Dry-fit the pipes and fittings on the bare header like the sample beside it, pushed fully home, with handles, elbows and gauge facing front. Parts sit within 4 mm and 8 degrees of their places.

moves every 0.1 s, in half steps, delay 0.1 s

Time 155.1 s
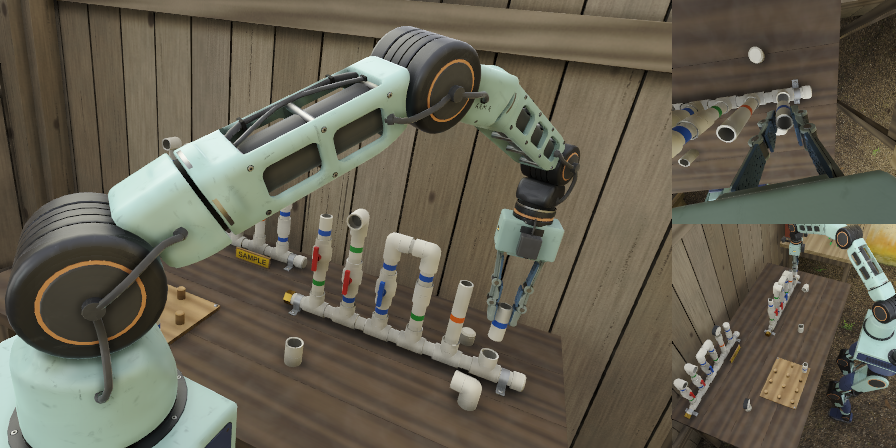C522 R591604419499600498596500472025e526506368

R498518500
R498506500
R500500500
hold
hold
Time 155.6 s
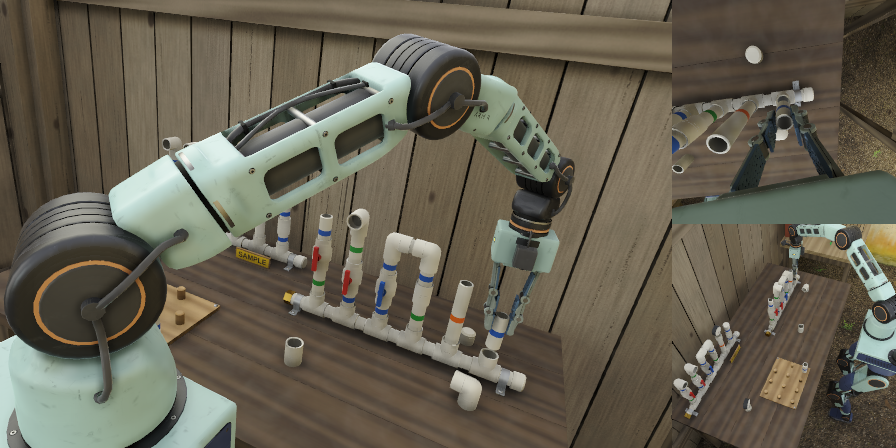C522 R591608420500600499596500472025e527507369

R500512504
R500526506498500498500
R502530506
R500526502
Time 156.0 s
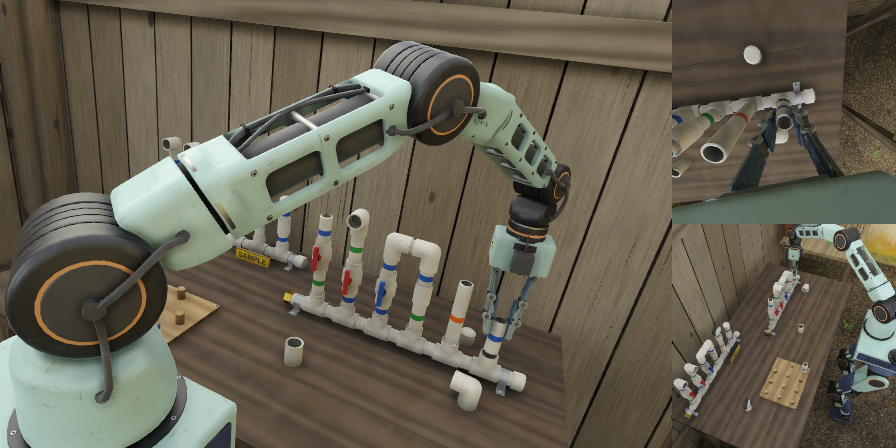C522 R591612420500600498596499473025e527509370

R500526500
R500526500
R500520502
R500516500
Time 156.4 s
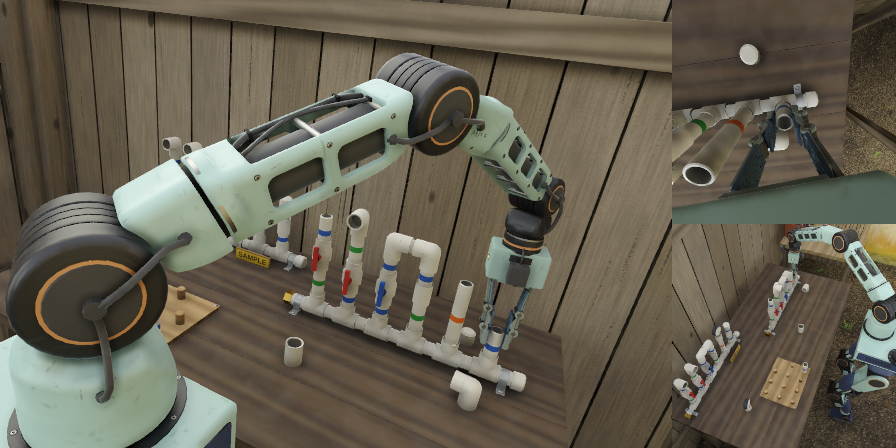C522 R591617420501600498596499472025e528512371

hold
R500506500
hold
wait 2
R500504500500500500516
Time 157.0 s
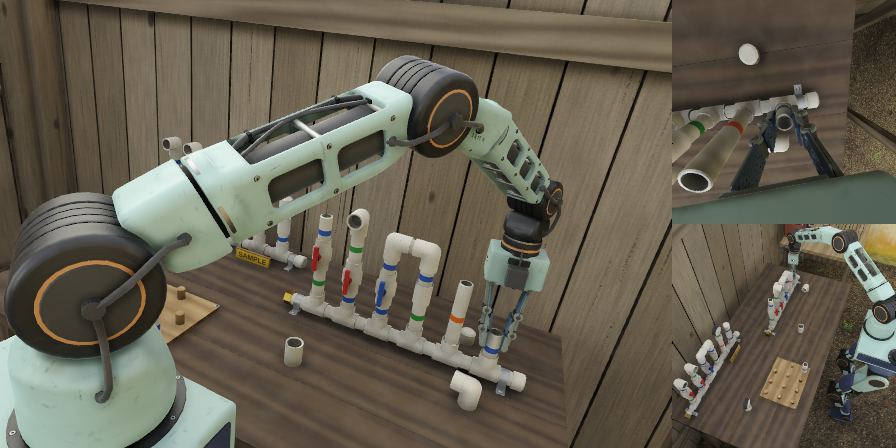C522 R591618421501600498596498472025e528513371

R500502500
R500498500
R500494500
R500490500
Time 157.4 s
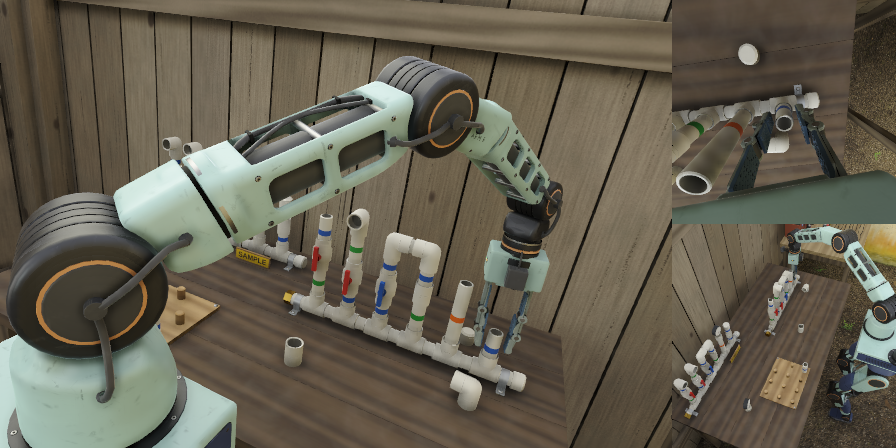C522 R591618421501600497596498472041e528513371

R500472500
R498448498
R492422494
R483406487500502500500
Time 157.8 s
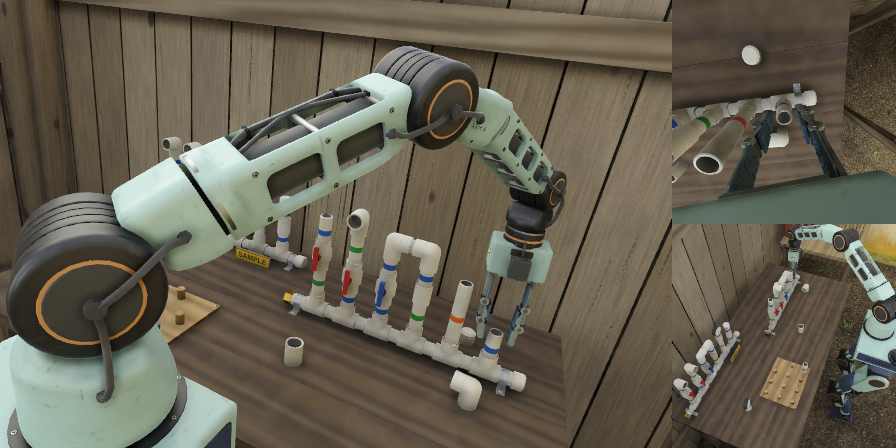C522 R591612421501600498596498472041e527509370

R465410471
R446420458500502502500
R430438449500504502500
R422454443
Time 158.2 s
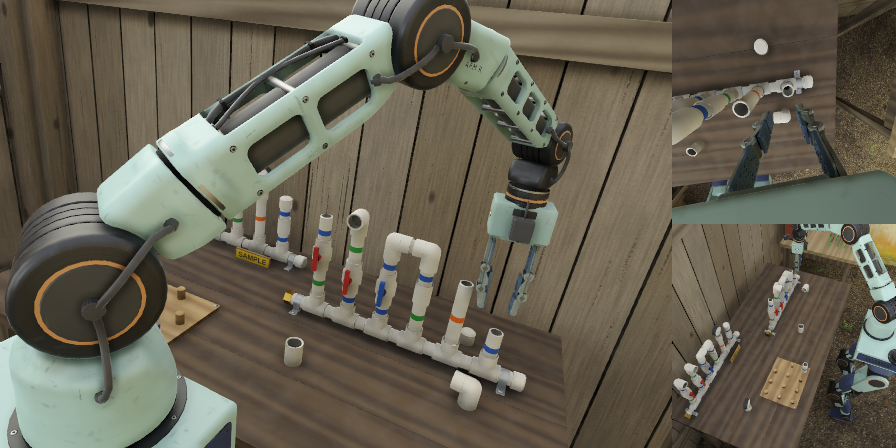C522 R584593415501600498596498471041e519493363

R414470443498504502500
R408480444498504502505e434434451
R404490450498504502500
R404496458498504502509
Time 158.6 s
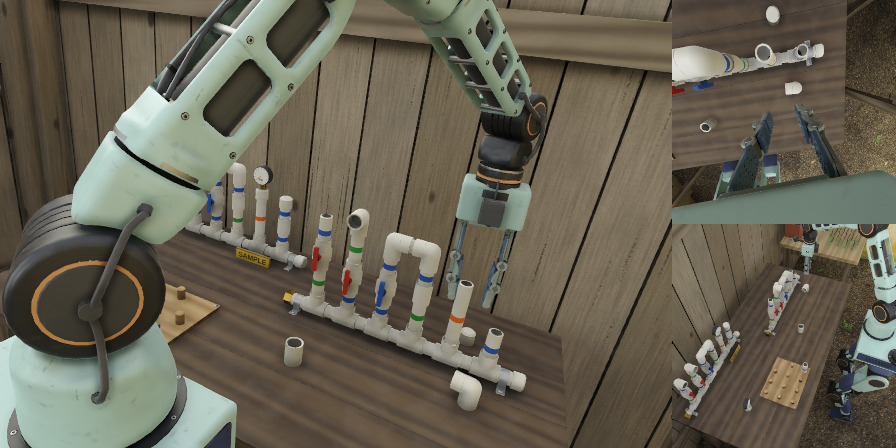C522 R565585403501600498595498468042e504476353

R397506478
R394516498500504502503
R403524524
R410528544498504502500
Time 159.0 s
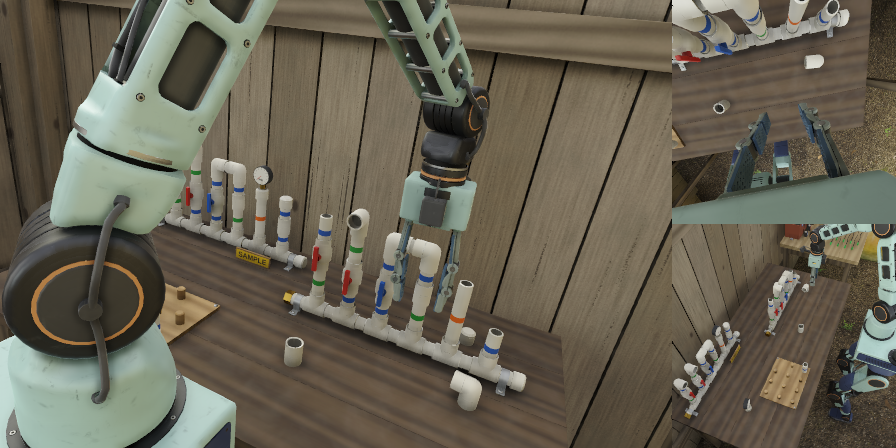C522 R542586397501600498594498466054e490467347

R414528556498504500500
R416530559500504500500
R416536555
R416542545500502502500
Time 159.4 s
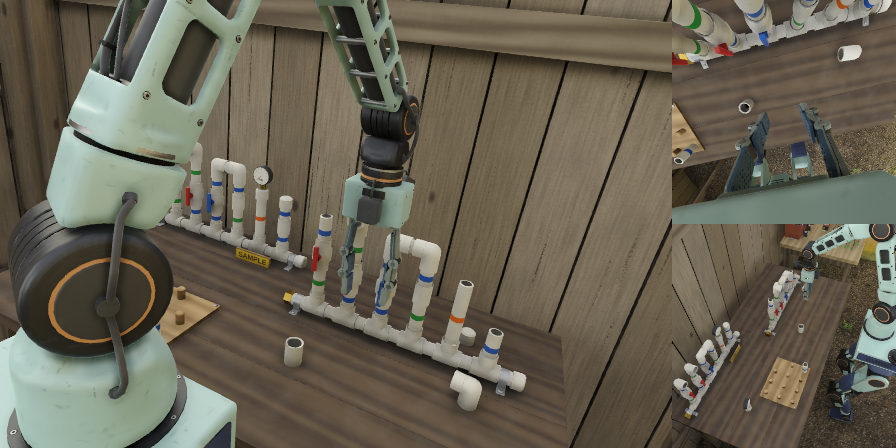C522 R523592409502600497593497463054e485467352

R415554533502504502500
R419566519
R434578509502502500500
R452584504
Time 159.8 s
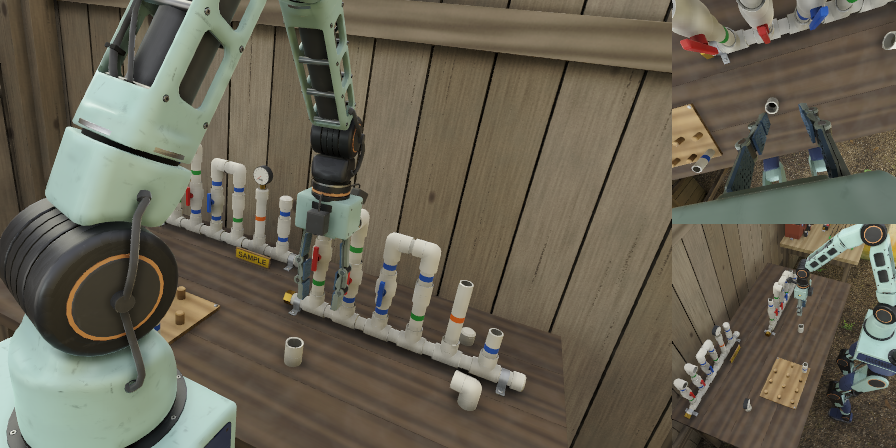C522 R504604416501600497592498461054e484470361

R474570501500502502500
R488554498
R498532500
R500518500
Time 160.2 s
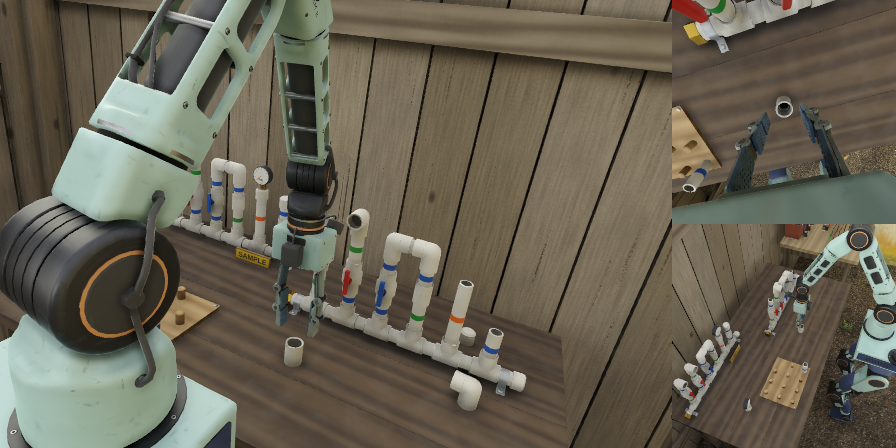C522 R498620417501600497591498460054e486476372

hold
hold
hold
R500516496
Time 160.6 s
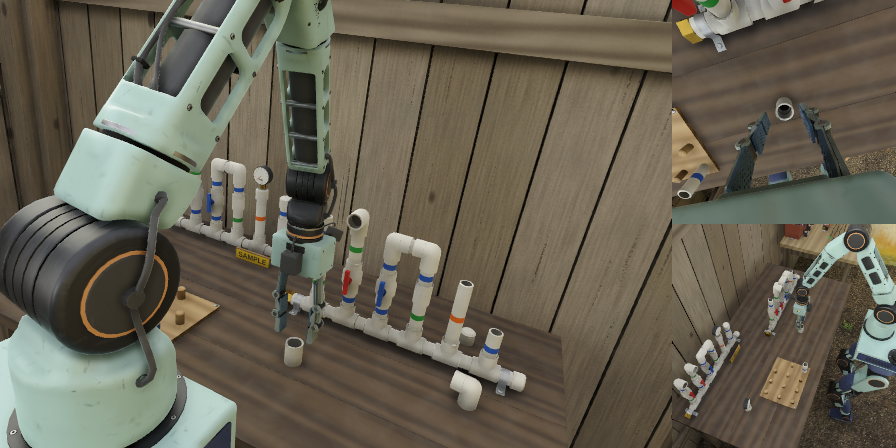C522 R498622416501600497591498460054e486477373

R500532494
R500546496
R502550500
R500538500
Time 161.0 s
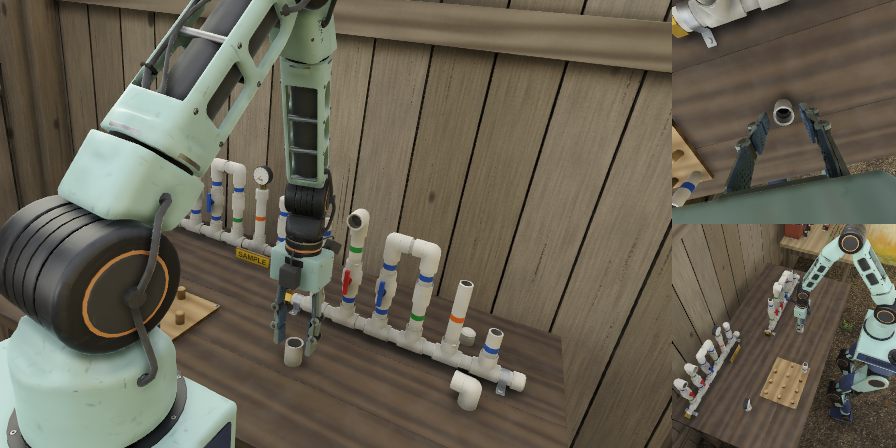C522 R497630416501600497591498460054e488480377

R500520500502502500467
hold
R500498500
R500494500
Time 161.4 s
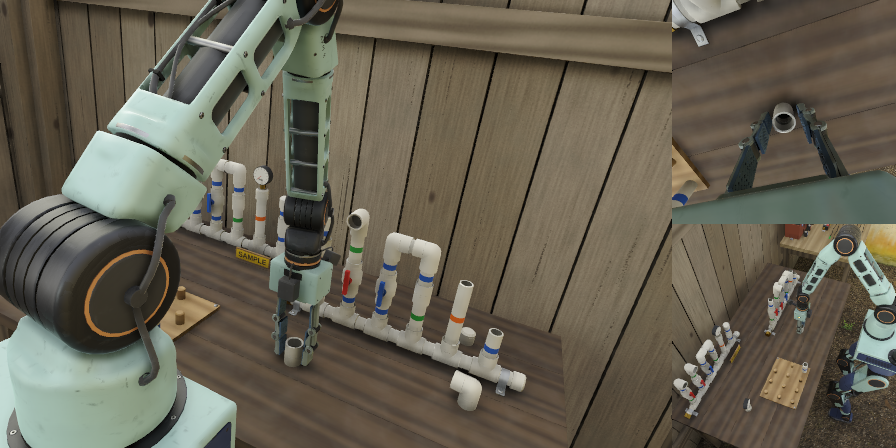C522 R498634416501600498591499459040e489484381

R500492500
R502472500
R504448500
R510420500
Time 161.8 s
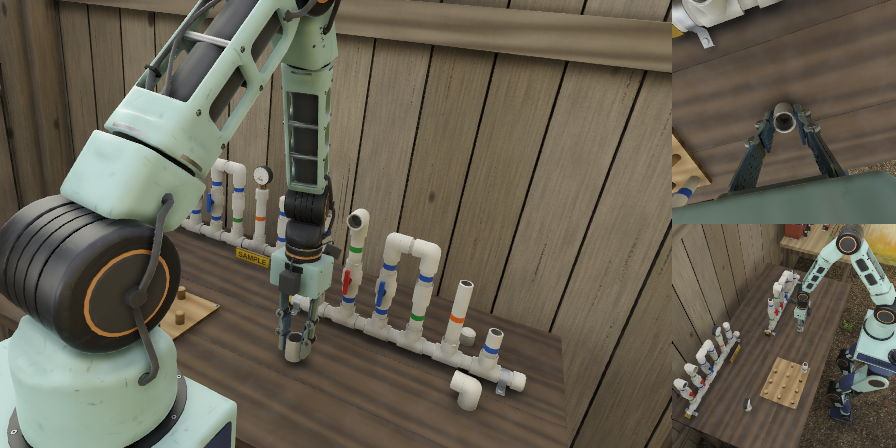C522 R498629416501600498591498459033e488482379

R520404499498502500500
R538400500e495460430
R552406502500504500500
R566416499
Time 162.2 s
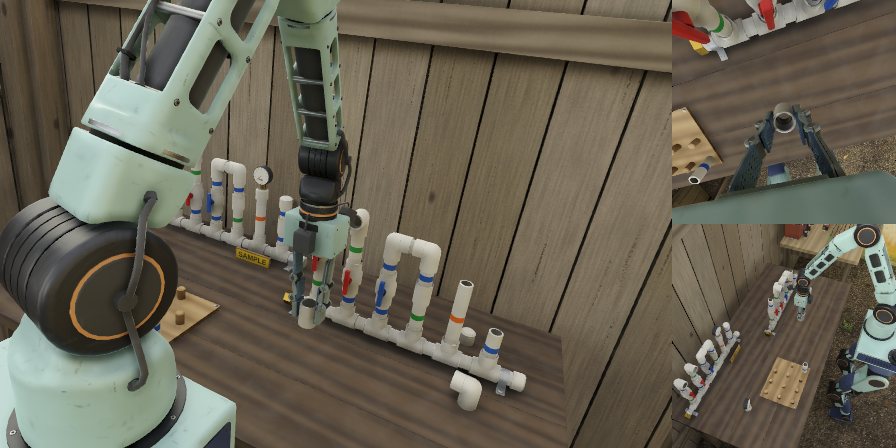C522 R504609416501600498591498458033e486472365

R576424497498504500500
R590436492498504500500
R598448488500504500500
R599460484500504500500
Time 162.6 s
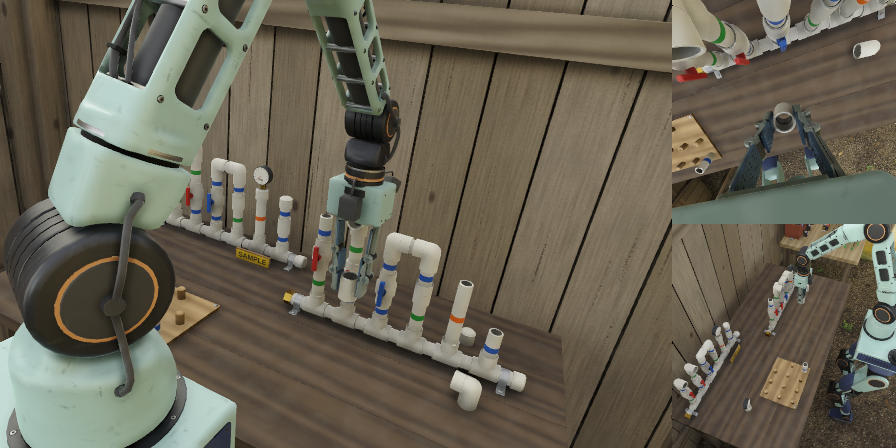C522 R522593415501600498589498455033e486469356

R601468484500504500500
R606476486
R608482488500504500500
R608482496500504498500
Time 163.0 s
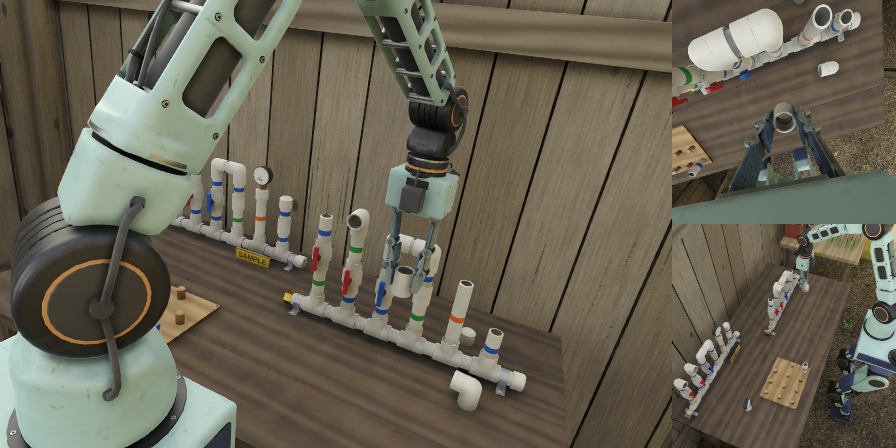C522 R544586411499600498588500453033e494471354

R608484506500504498500
R605490516500504498500
R605498522500504498500
R605512528500504498500
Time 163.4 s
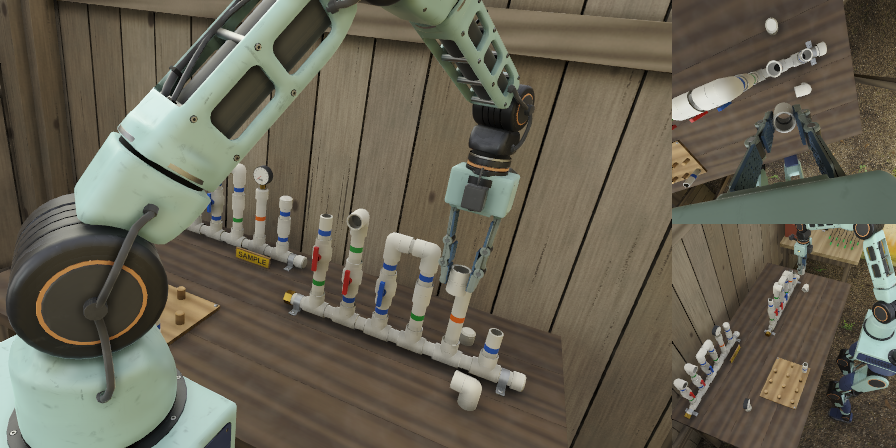C522 R568583413499600498587499450033e506479358

R599526532
R583548531502502498500
R563566523
R537564515
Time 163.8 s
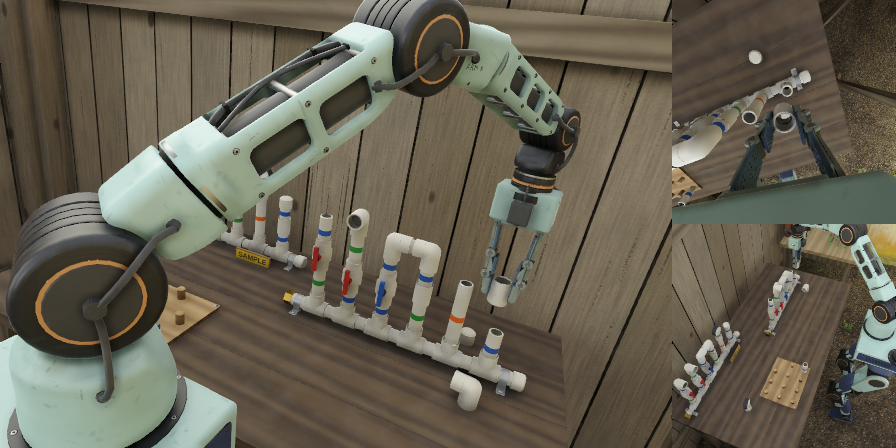C522 R588591419499600497586500448033e521497366

R516552507
R504530504
R500518502
R500508502
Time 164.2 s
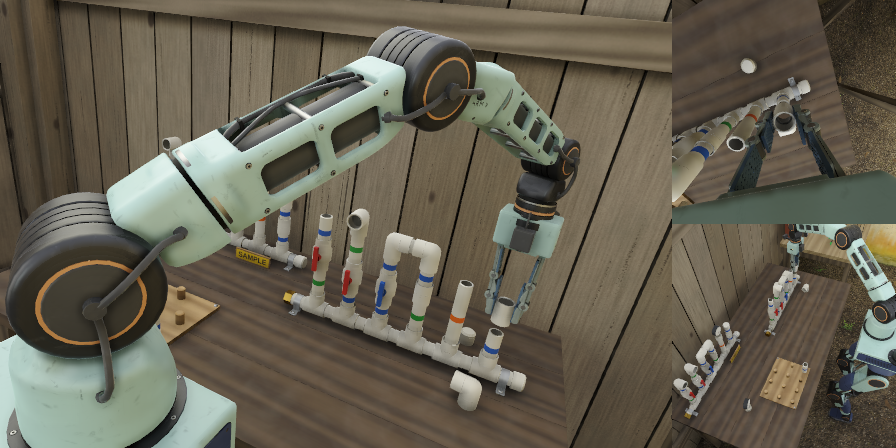C522 R591601420500600498586499448033e525506369

hold
hold
hold
R498512500
R498524500
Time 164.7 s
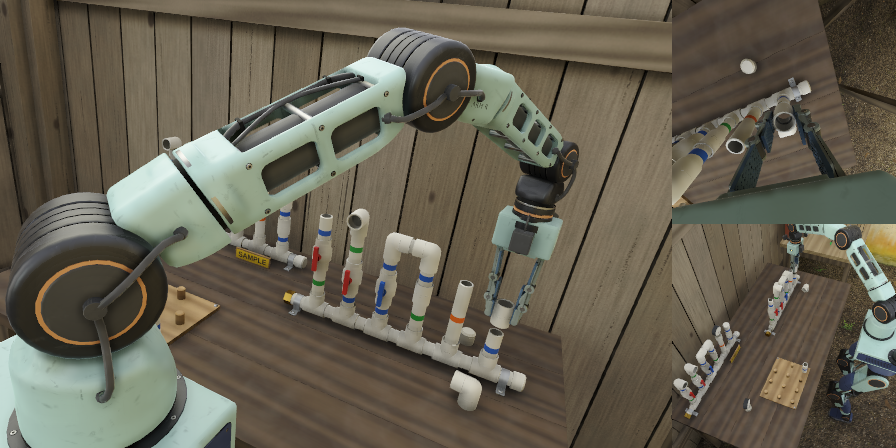C522 R591602420500600498586499448033e525506369

R500530500
R500528500502502498500
R500530500
R500526500500500500500
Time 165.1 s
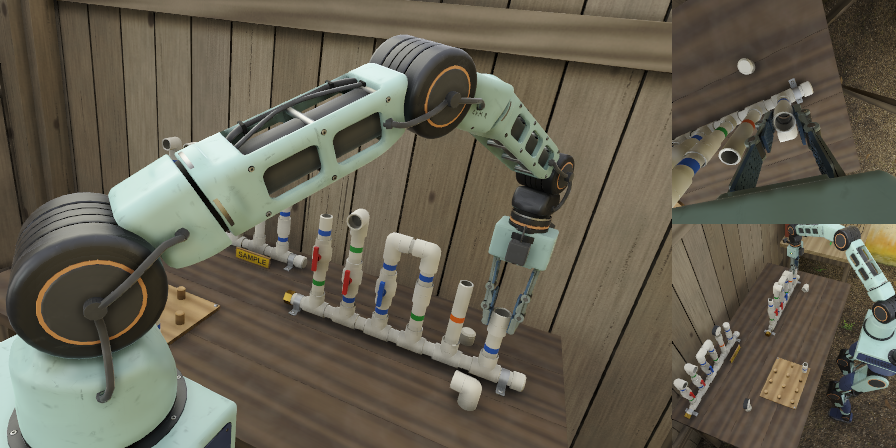C522 R591608420500600498585499448033e526507370

R500522500
R500514500
R500506500
hold
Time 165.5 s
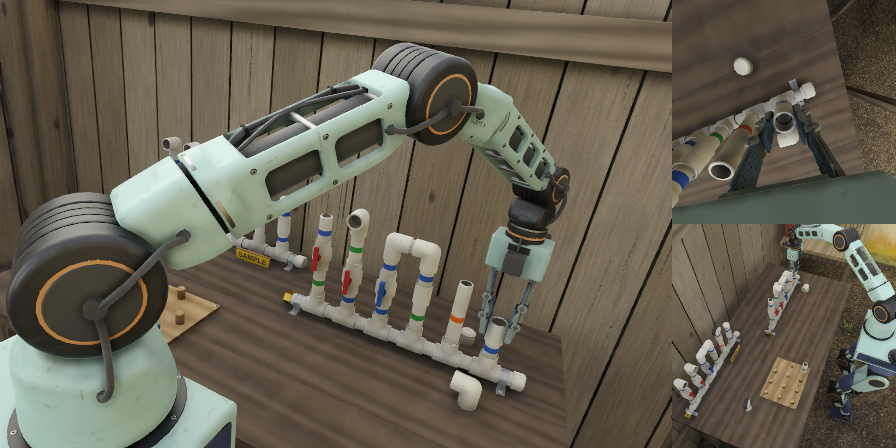C522 R591612420500600499585499448033e527509370

hold
hold
R500504500500500500515
R500502500
R500500500
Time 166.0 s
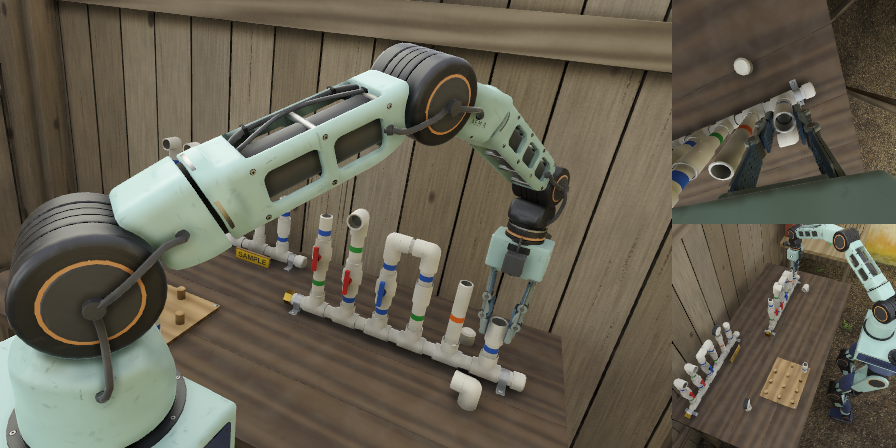C522 R591612420500600499585499448033e527510370

R500494500
R500490500
R500472500
R500448500
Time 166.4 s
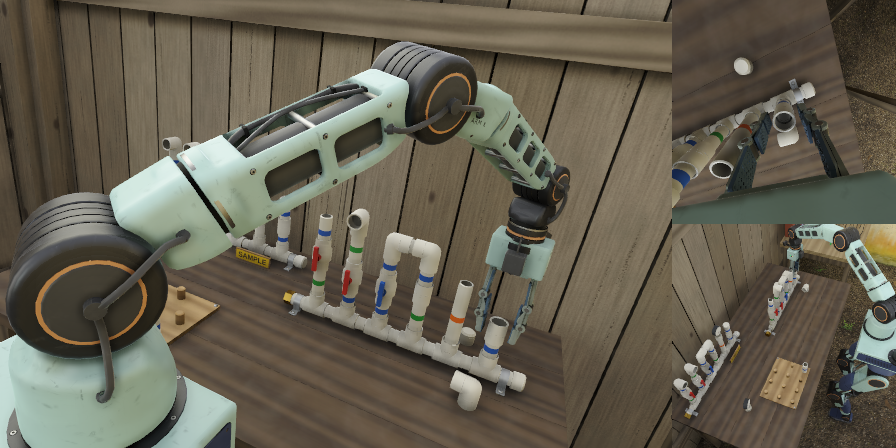C522 R591611420500600498585499448048e527509370

R496420496
R492406490500500500511
R479414475e477442467
R466438457498498502521
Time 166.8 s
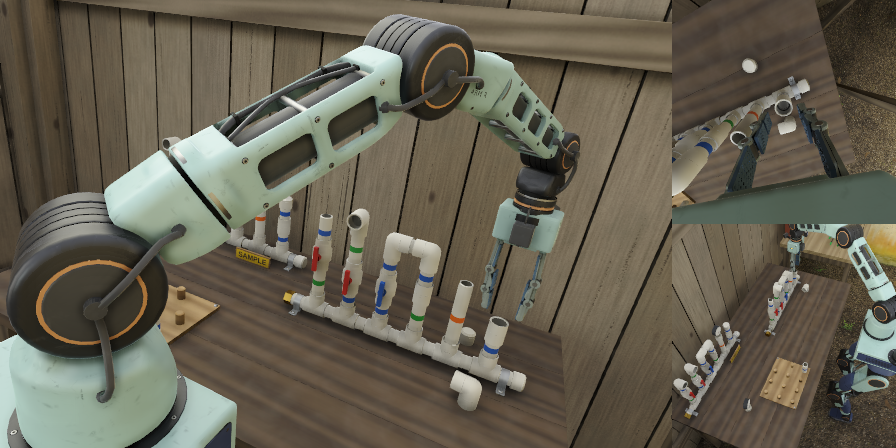C522 R590595420501600499585499448050e523501368

R458480444
R454522442
R460560450
R470586461
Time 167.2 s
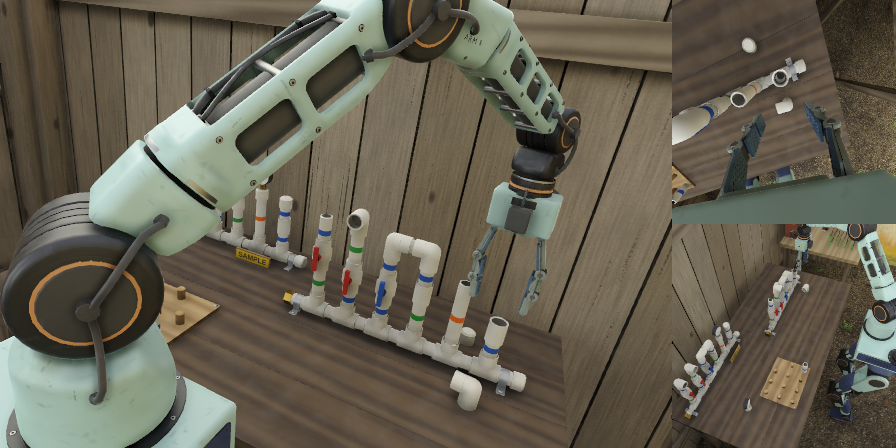C522 R581590409500600498586499449071e517488359

R483600477
R492600488
R496578496500498500500
R498558498
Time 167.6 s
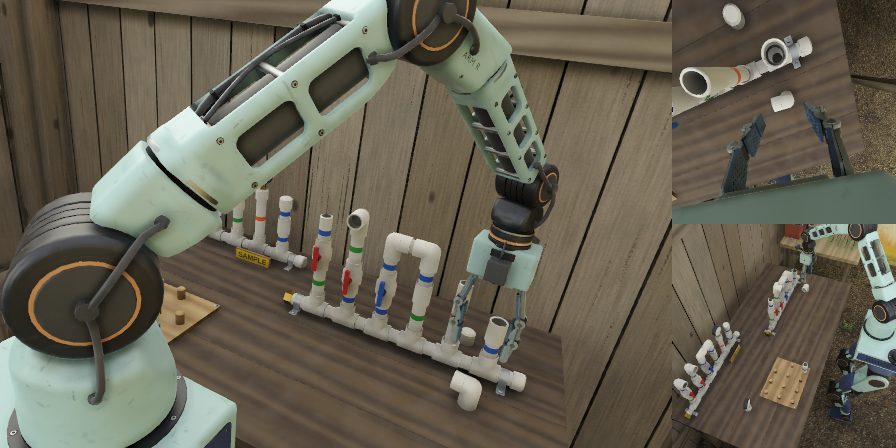C522 R577610403500600498586499448071e519491359

R500534498
R500518498
R500506500
hold
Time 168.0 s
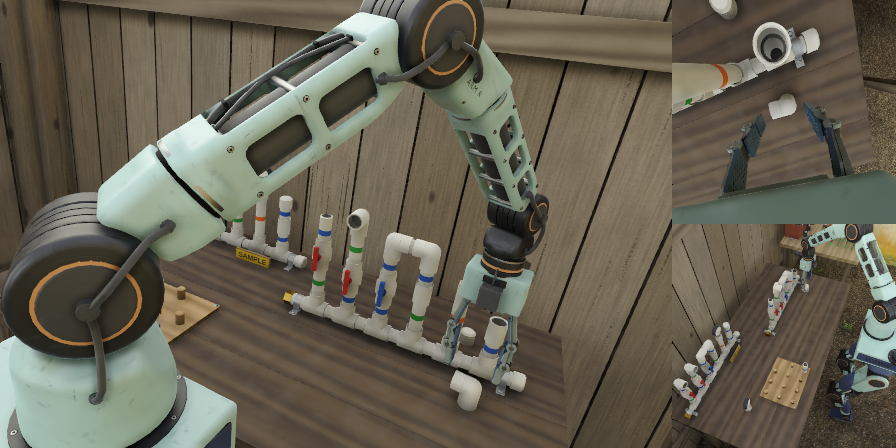C522 R577619402500600498586499449071e522495361

R500500500
hold
R500502500
R500516500
R500534500
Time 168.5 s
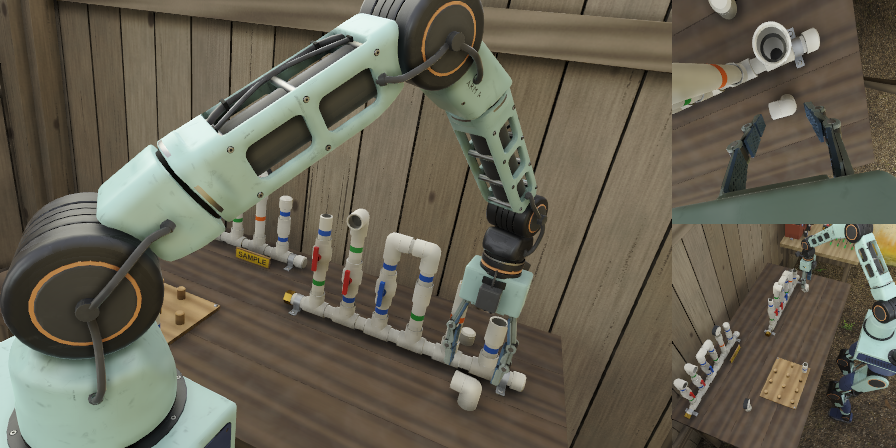C522 R577620402500600498586499449071e522495361

R500550500
R500554502
R500544500
R500524500500500500467
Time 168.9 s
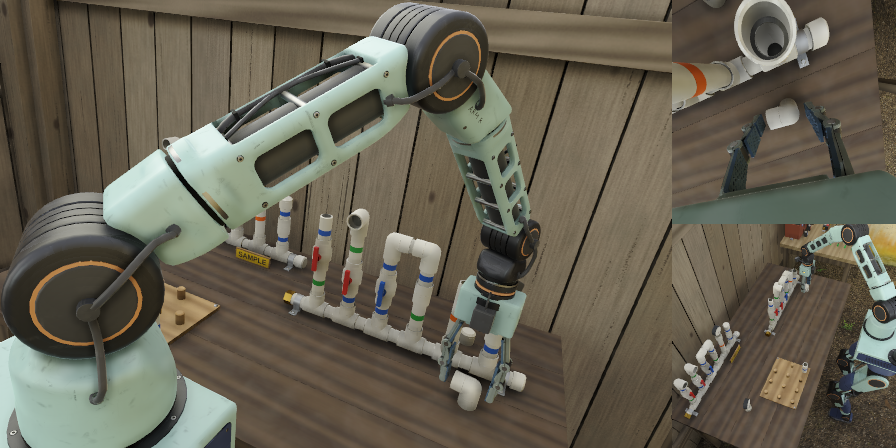C522 R576631402500600498586499449071e525500363

hold
R500498502
R500496502
R500492500
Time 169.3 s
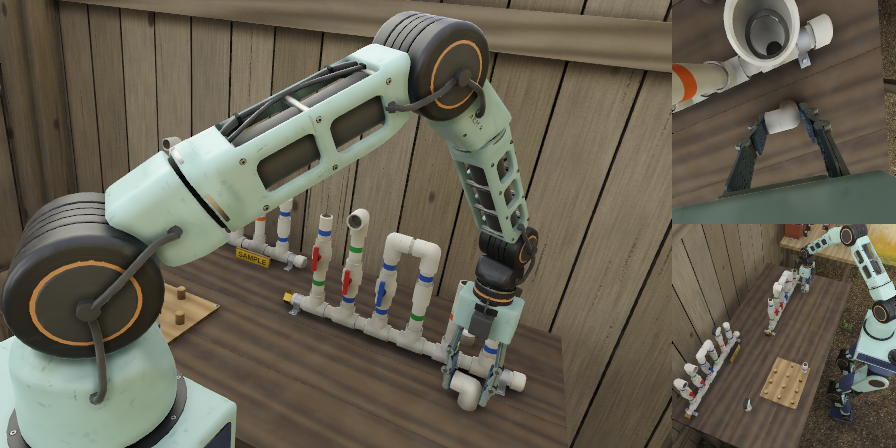C522 R577632402500600498586499449050e526502364

R500472500500498500500
R500448500500496500500
R498422502500490500500
R494406502500484500500
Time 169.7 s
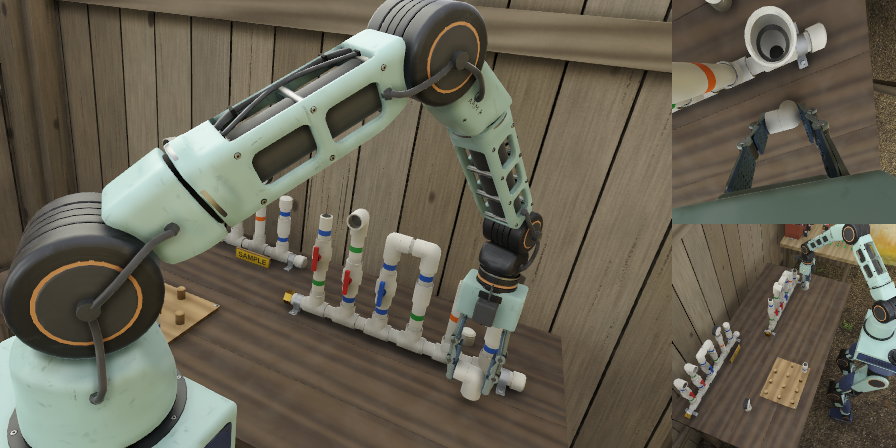C522 R577624402500600498587499451050e524499362

R492404502498474500500
R490404506498468502500
R488406510500464502500
R485412513500464502500
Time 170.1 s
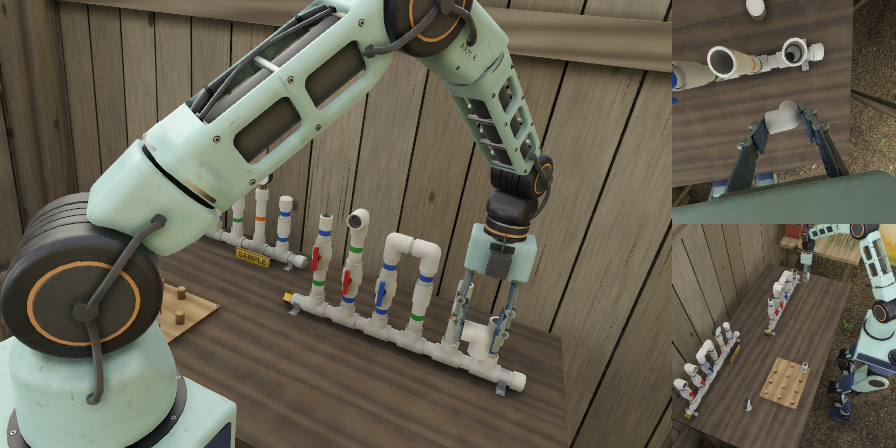C522 R575603404500600498595499470050e517488357

R479414515498464500500
R475416517498464500500
R471418523500464502500
R465420525500464502500
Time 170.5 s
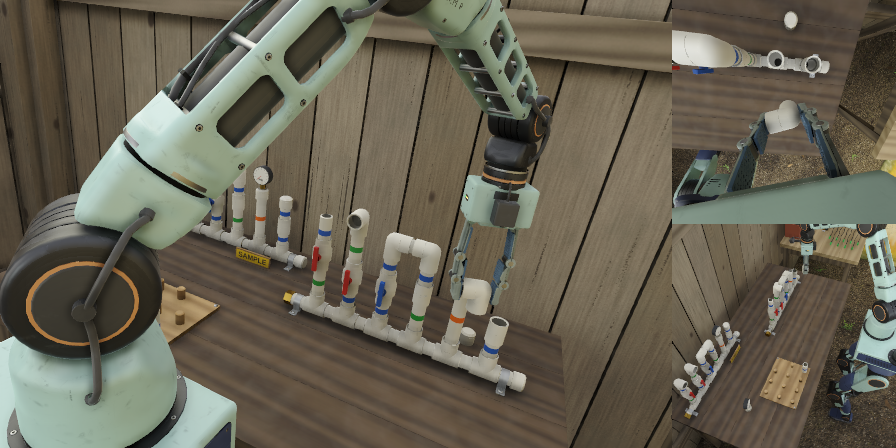C522 R570584407501600498600499498050e510481354

R457426532500464502500
R451434536500464502500
R446444540500466502500e480486499
R440452547500466500500e480488501
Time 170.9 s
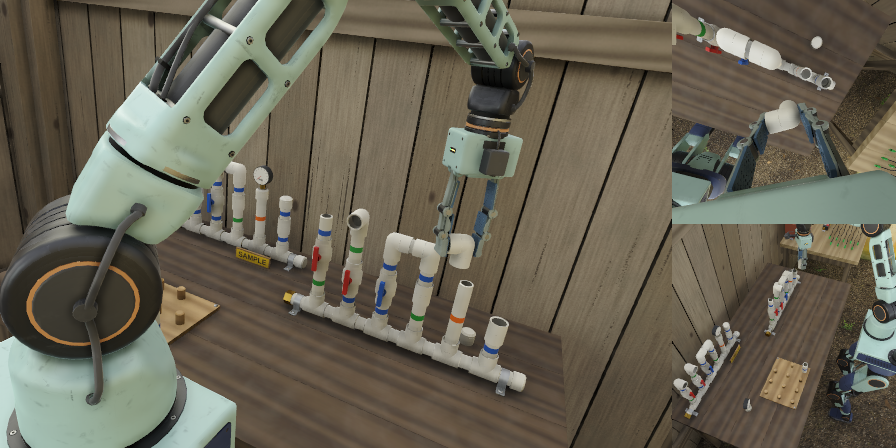C522 R560568415500600498597500526050e504476352

R434462551500464500500
R430472551500464500500
R428484553500464502500
R428490555500464502500
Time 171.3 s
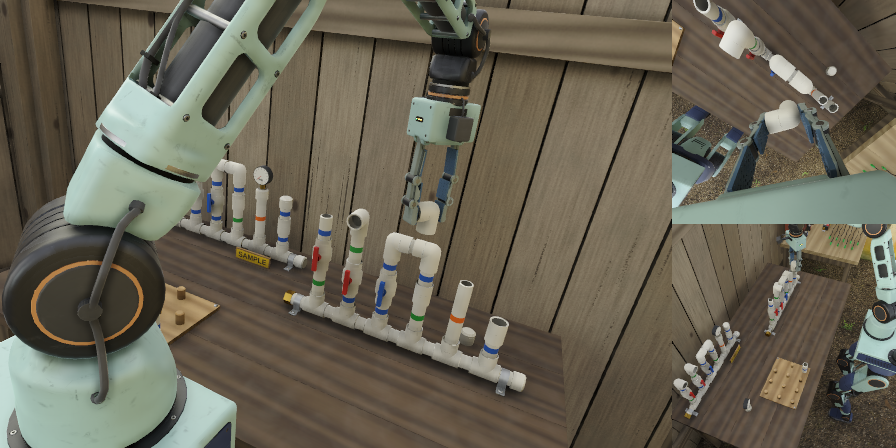C522 R545560426501600498586500551050e499473353

R428494557500464502500
R428494553500464500500
R426496553500464500500
R426496555500464502500
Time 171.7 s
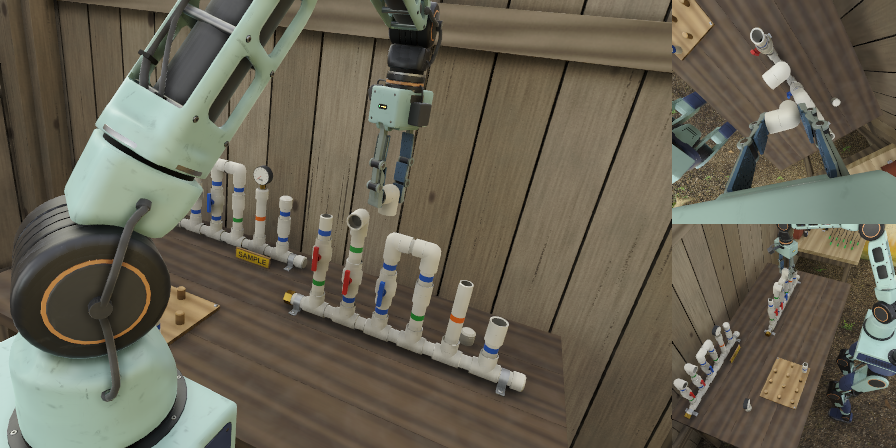C522 R529558438501600498568501573050e496473358

R424496557500464502500
R426498555502468500500
R424512555502474500500
R434524551502480500500
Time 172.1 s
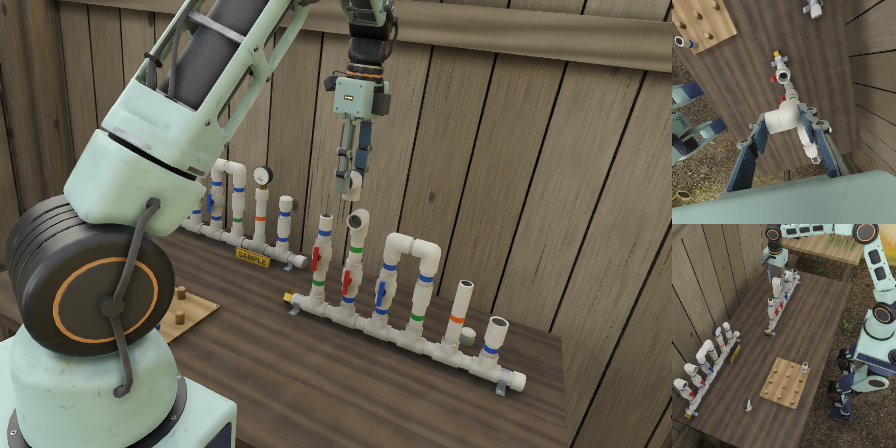C522 R513558450501600498547501588050e494476365

R457534534
R479536515500496502500
R494528502
R500518500
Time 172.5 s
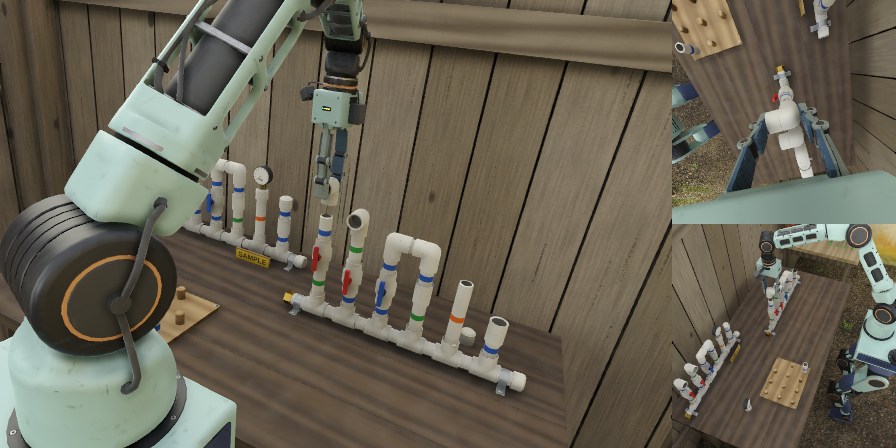C522 R505566456501600498541501591050e493479371

hold
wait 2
R500500500
R500502500
R500510496502500498500
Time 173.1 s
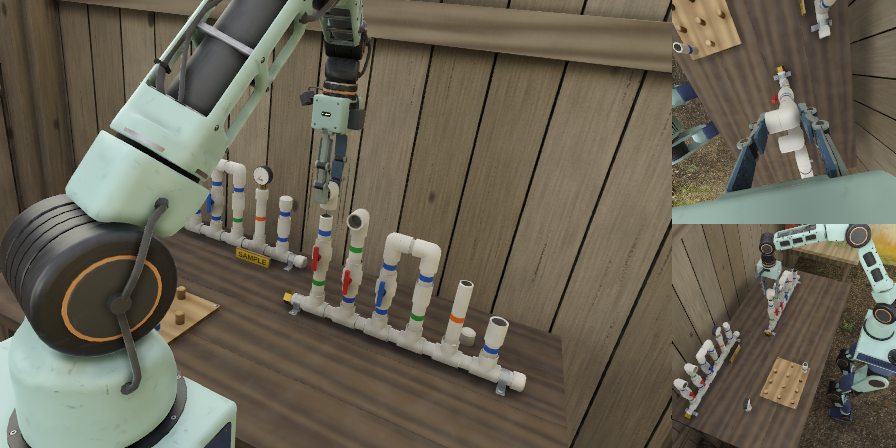C522 R505567456500600499541501591050e493479372

R498520492502498496500
R498526494
R500528500
R500528502
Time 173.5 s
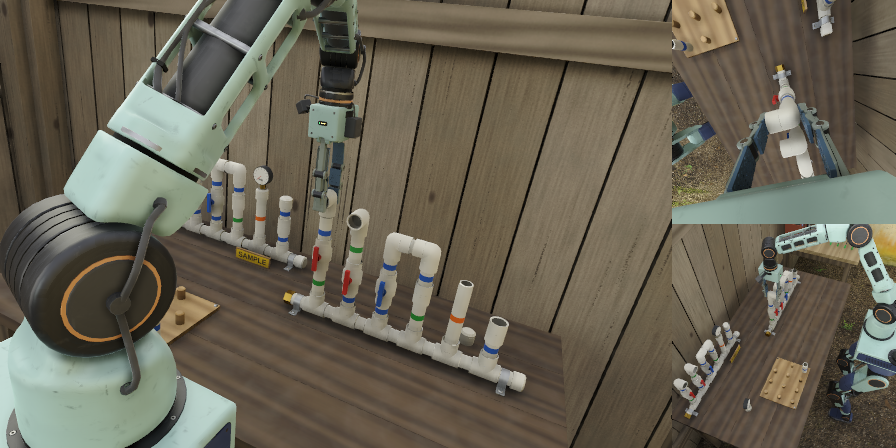C522 R504572455502600499540499592050e493478371

R500526500
R500520500502500500500
R500514500
hold
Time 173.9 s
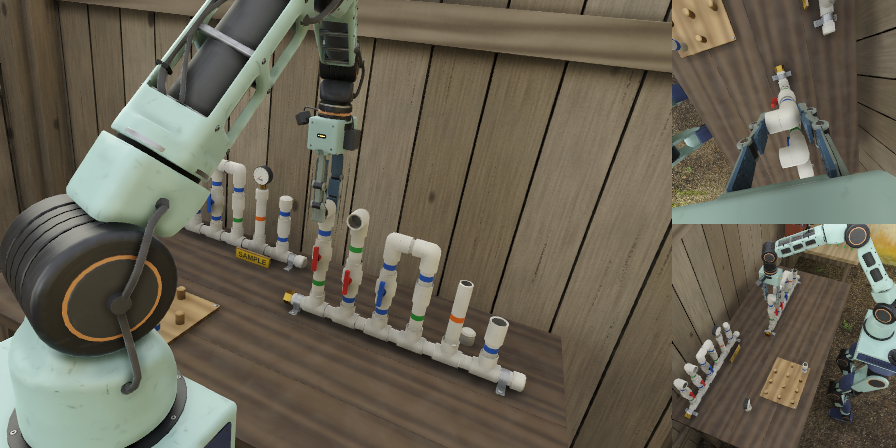C522 R504577456502600500540499592050e494480372

hold
R500506500
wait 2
R500504500
R500504500500500500515
R500502500
R500498500
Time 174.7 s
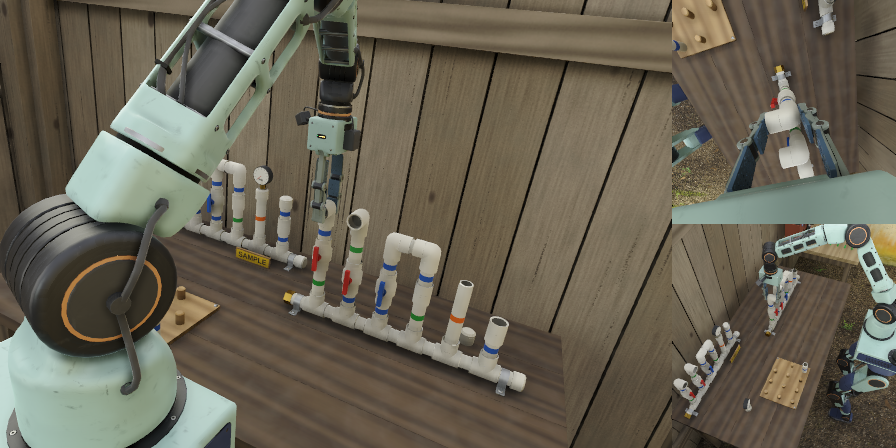C522 R504577455502600500540499591051e494480372

R500494498
R500490500
R500472500
R500454500
